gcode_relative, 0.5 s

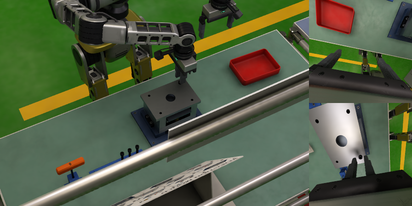R 455 5 1087, 0 -1 -100, -99 12 0, 22. L 370 221 1133, 0 0 -100, -11 -99 0, 110. Base. Camera 1295 -699 2374, -49 35 -80, 56 83 2

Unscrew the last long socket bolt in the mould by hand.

T1 G91 G1 X0.1 Y0.1 Z-7.7
